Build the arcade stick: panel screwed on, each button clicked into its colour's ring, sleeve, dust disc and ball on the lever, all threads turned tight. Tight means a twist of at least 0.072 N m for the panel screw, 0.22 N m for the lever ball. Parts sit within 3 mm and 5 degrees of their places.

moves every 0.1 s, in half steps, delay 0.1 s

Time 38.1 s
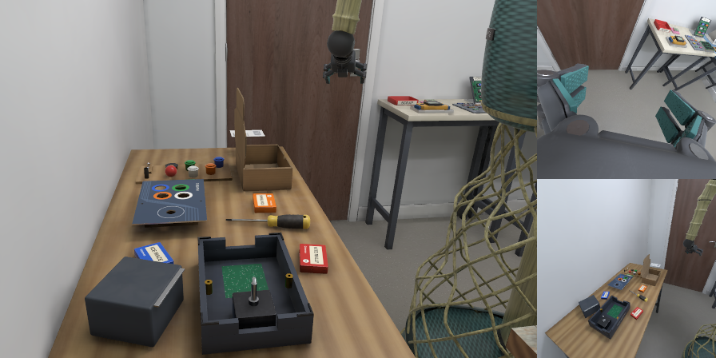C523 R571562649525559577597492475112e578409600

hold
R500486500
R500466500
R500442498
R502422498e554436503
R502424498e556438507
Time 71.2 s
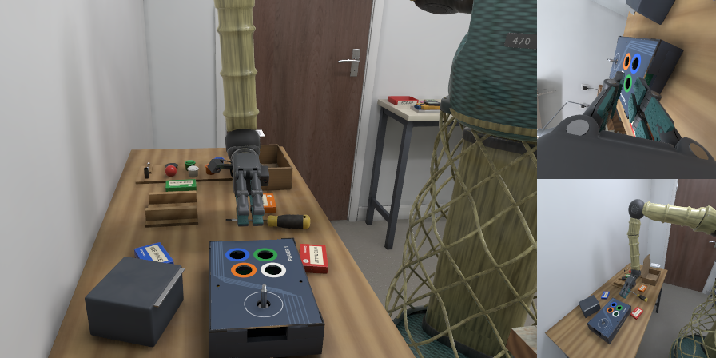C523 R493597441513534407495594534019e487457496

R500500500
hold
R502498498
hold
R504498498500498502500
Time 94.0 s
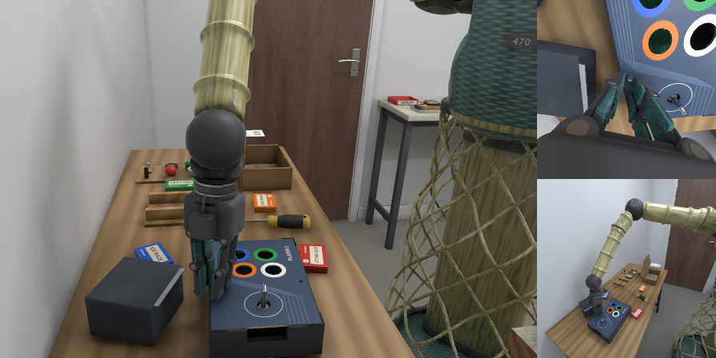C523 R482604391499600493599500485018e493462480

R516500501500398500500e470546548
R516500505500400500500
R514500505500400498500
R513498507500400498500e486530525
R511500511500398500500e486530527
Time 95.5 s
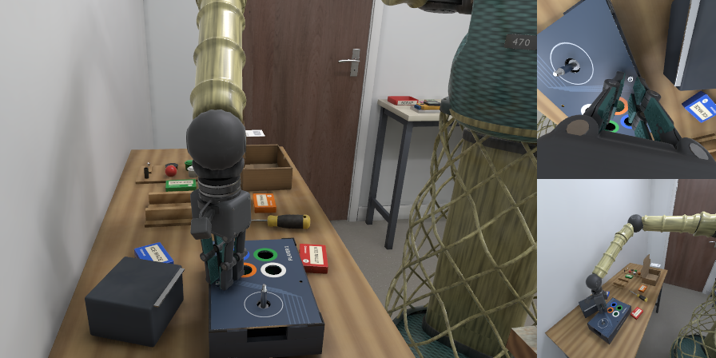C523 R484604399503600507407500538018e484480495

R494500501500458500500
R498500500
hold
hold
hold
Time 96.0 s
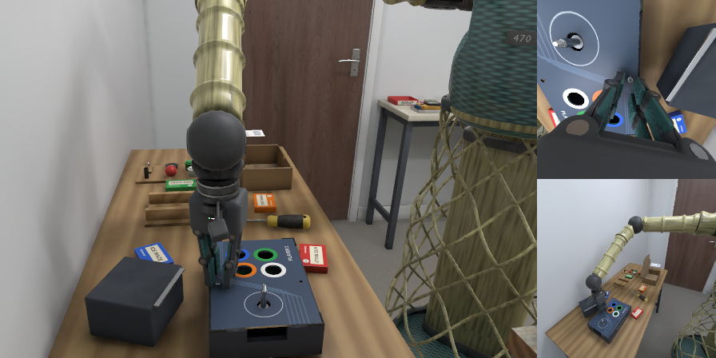C523 R484604399501600507402500520018e484482496

R500500502
R500502502
hold
R502500500500502500482
R502500498500506500500
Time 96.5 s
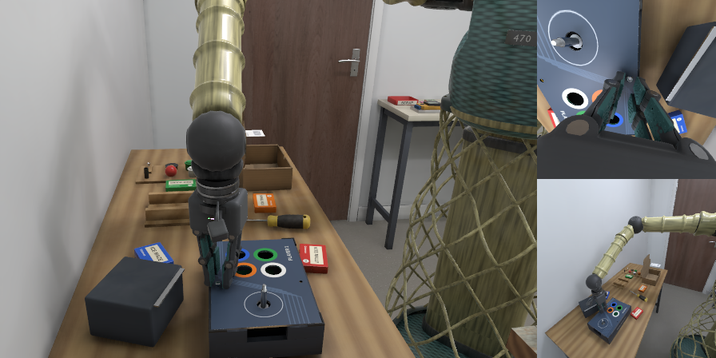C523 R483604399502600507402500520016e483482497

R504500498500516500500
R508500497500550500500
R513500493500586500500e500500500
R513500491500604500500
R511500487500608500500e502492498
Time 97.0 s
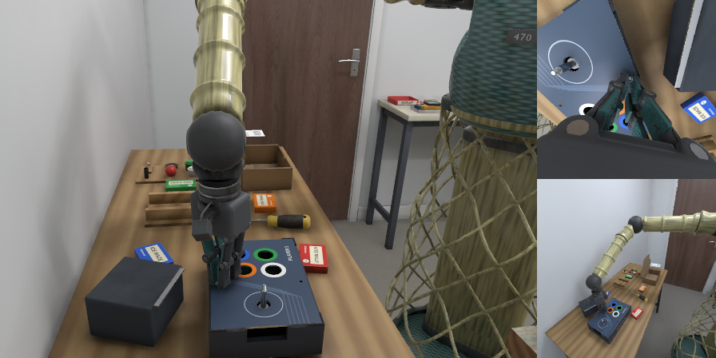C523 R486604398505600505428500570008e484481496

R509500487500606500500e503492494
R505500484500606500500e502490496
R503500484500604500500e503490494
R499500484500602502500e502490496
R497500486500602502500
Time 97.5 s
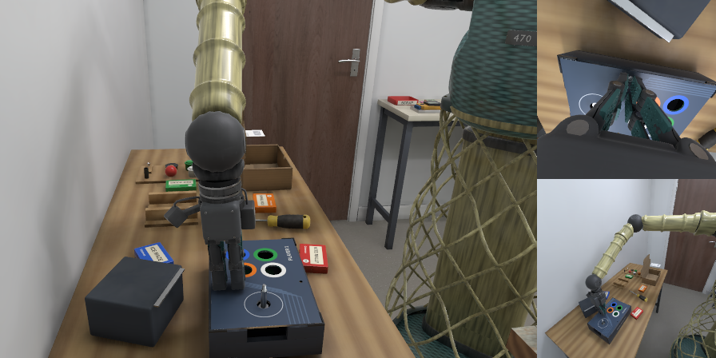C523 R487604394508600499517500598008e484479494

R495500488498602502500
R491500489500602500500
R489500491500602500500e517456467
R489498493500602502500e519452465
R486498497500600502500
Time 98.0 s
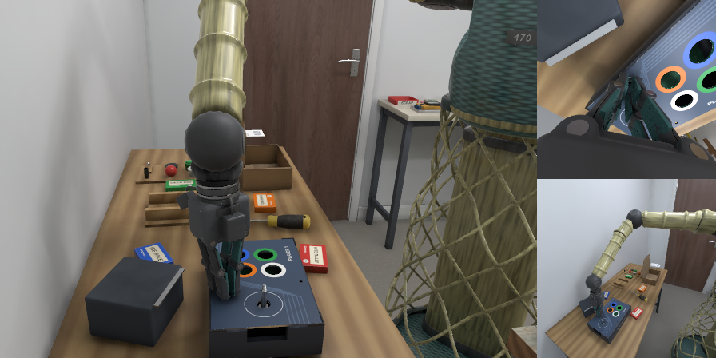C523 R485604391504600493590500543008e488470488

R486498499502600500500
R486498503502602500500
R486498505502602502500e523464464
R487498507502602502500e523468466
R489498511502602502500e525468462
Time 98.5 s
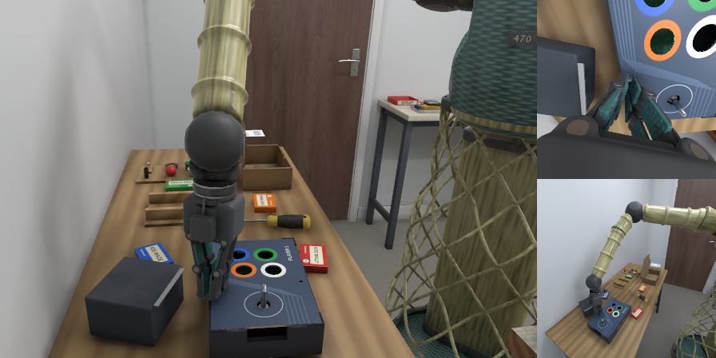C523 R481605391497600493588499452008e493462479

R489498513502604500500
R491498515502606500500
R495498516502606502500
R498498518502606502500e536470455
R500498518502606500500
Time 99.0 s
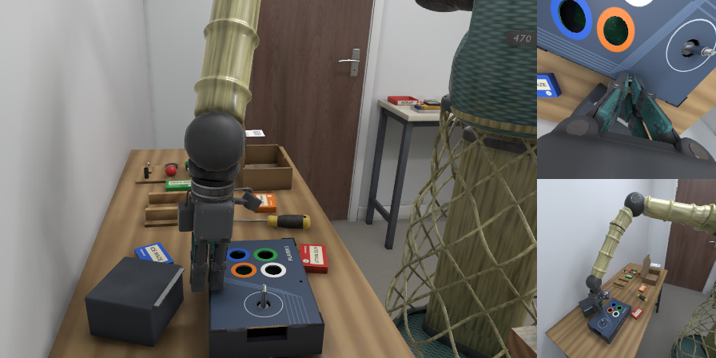C523 R478605394493600499508499400008e502453468

R505498516502606500500
R507496517502606500500e538478459
R509496515502606500500e533484463
R511496513502606500500e533484465
R511496509500586500500e529488468
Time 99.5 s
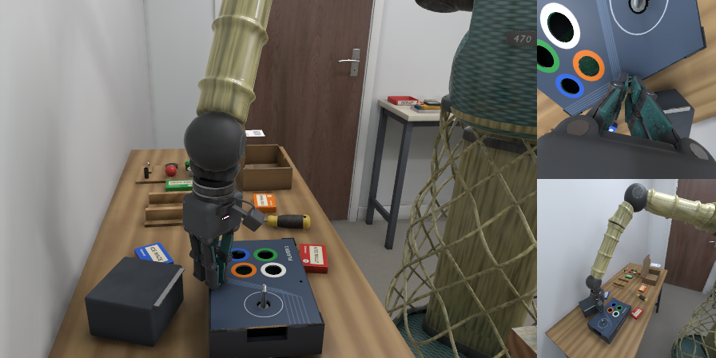C523 R480605398496600506421500439008e511448458

R506496504500544500500e513494487
hold
hold
hold
R500496500500498502510
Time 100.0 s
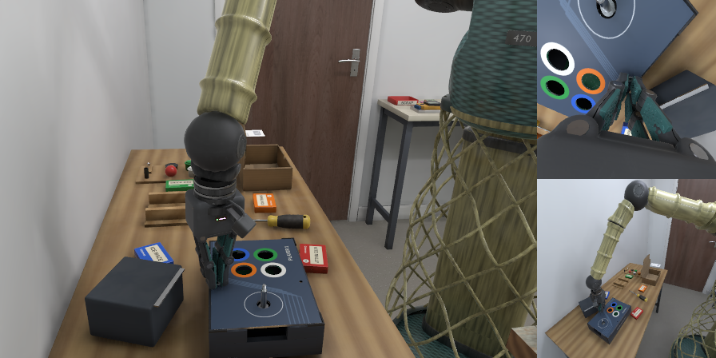C523 R481605399497600506410500456008e513448456

hold
hold
hold
R498500498502478500500
R495498494502434498500e476510524
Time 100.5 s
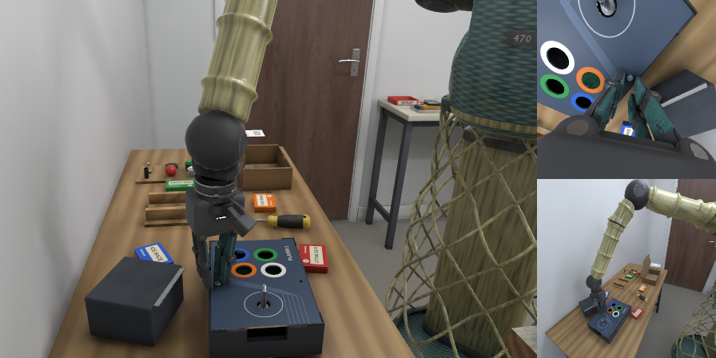C523 R480604399496600507413500450018e513447456

R491498489500398498500
R489498489500386500500e460516545
R493500485500386500500
R497498484500384500500
R502498482500386500500e462526545
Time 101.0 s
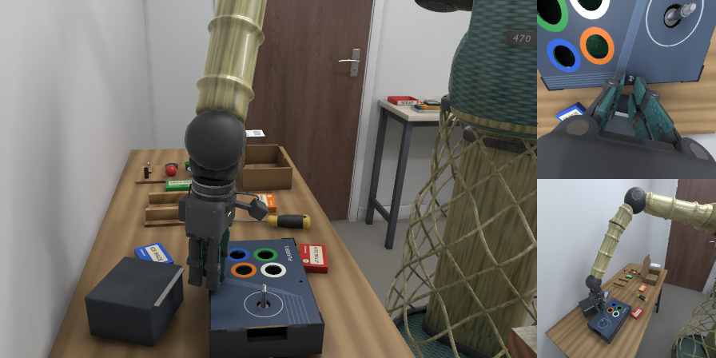C523 R478604395492600501497500400018e503452467

R506500482500388500500e460532551
R507502487500390498500
R509500487500392498500
R513500489500396500500e473530540
R515500491500398500500e468542547
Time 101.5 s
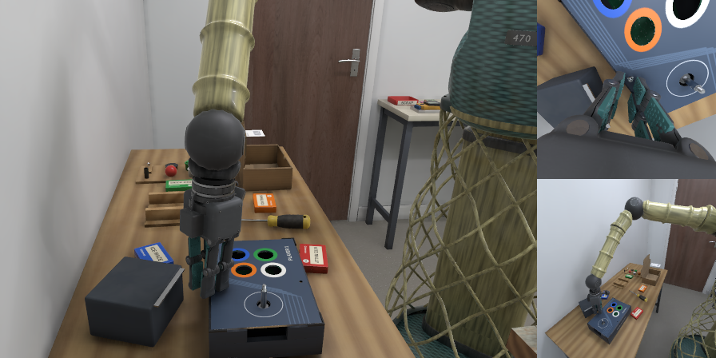C523 R480604391496600494584500445018e494460478

R514498495500398500500e470542546
R514500499500398498500e476536540
R516500499500400498500e481534533
R516502501500400500500e483534531
R516500505500400500500
